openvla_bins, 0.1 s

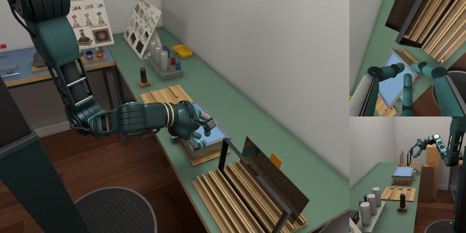R 81 60 684, 53 45 72, -72 68 11, 16, tips 0 -16 153, 14 8 153, -14 8 153. Base. Camera 643, -1 -77 -64

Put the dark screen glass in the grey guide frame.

142 129 117 123 121 138 28 128 128 128 128 128 128 128 128 128 128 128 128
